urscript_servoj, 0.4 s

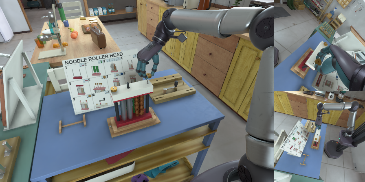R joints 16 28 27 72 24 83 -93, 531 123 272, -1 -1 -100, -14 99 -1, 20, tips 15 28 124, 24 62 125, 6 65 125, -10 43 56, -22 41 51. Torso joints 605. Base. Camera -16 361 645, 75 -25 -61, -34 -94 -3
servoj([0.2794, 0.4957, 0.4729, 1.2627, 0.4239, 1.4488, -1.6258])
rq_move(202)
set_thumb([0.015, 0.028, 0.124])
set_index([0.024, 0.062, 0.125])
set_middle([0.006, 0.065, 0.125])
set_ring([-0.010, 0.043, 0.056])
set_little([-0.022, 0.041, 0.051])
set_torso([0.605])
set_base([0.000, 0.000, 0.0000])

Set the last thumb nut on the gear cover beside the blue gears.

servoj([0.2799, 0.5010, 0.4775, 1.2695, 0.4228, 1.4424, -1.6476])
rq_move(241)
set_thumb([0.016, 0.041, 0.121])
set_index([0.023, 0.056, 0.124])
set_middle([0.006, 0.059, 0.123])
set_little([-0.021, 0.041, 0.052])
